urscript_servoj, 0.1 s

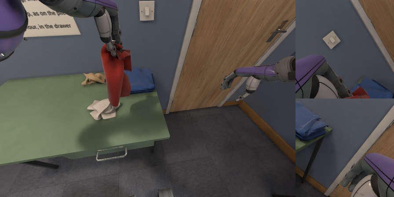R joints 71 112 -46 127 93 -41 21, 405 -378 968, -1 7 -100, 99 10 0, 51, tips 15 14 124, 21 80 126, 4 80 126, -13 80 121. L joints 117 31 -50 125 59 -102 58, 482 30 1132, 24 -9 -97, -91 33 -25, 4, tips 11 -31 125, 23 -48 125, 4 -52 127, -13 -48 122. Torso joints 369. Base. Head -9 49. Camera 181 -12 1246, 65 -10 -75, -15 -99 0
servoj([1.2475, 1.9524, -0.8064, 2.2164, 1.6192, -0.7159, 0.3621]) # right
rq_move(120) # right
set_thumb([0.015, 0.014, 0.124]) # right
set_index([0.021, 0.080, 0.126]) # right
set_middle([0.004, 0.080, 0.126]) # right
set_ring([-0.013, 0.080, 0.121]) # right
servoj([2.0412, 0.5466, -0.8764, 2.1846, 1.0364, -1.7726, 1.0086]) # left
rq_move(243) # left
set_thumb([0.011, -0.031, 0.125]) # left
set_index([0.023, -0.048, 0.125]) # left
set_middle([0.004, -0.052, 0.127]) # left
set_ring([-0.013, -0.048, 0.122]) # left
set_torso([0.369])
set_base([0.000, 0.000, 0.0000])
set_head([-0.1516, 0.8507])

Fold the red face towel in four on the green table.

servoj([1.2471, 1.9523, -0.8073, 2.2167, 1.6184, -0.7151, 0.3625]) # right
servoj([2.0411, 0.5475, -0.8757, 2.1896, 1.0311, -1.7752, 1.0144]) # left
rq_move(255) # left
set_thumb([0.017, -0.055, 0.118]) # left
set_index([0.020, -0.038, 0.121]) # left
set_middle([0.005, -0.044, 0.122]) # left
set_ring([-0.013, -0.048, 0.121]) # left
set_head([-0.1526, 0.8507])
